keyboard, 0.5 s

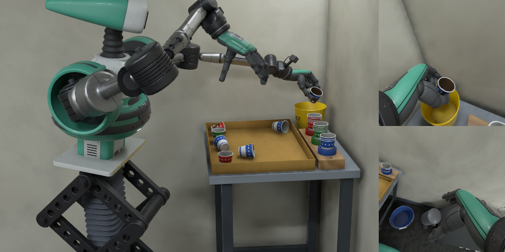R 133 362 1485, 0 100 0, 96 0 -28, 96, tips 15 -12 123, 21 106 124, 4 106 125, -13 107 122, -28 104 102. L 474 591 2123, 51 84 -20, -68 25 -69, 23, tips 15 -20 124, 15 -71 125, 6 -44 66, -10 -41 59, -22 -40 54. Base. Camera 748, -1 32 95, 100 4 0

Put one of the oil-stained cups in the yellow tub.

L> d2 w2 x15
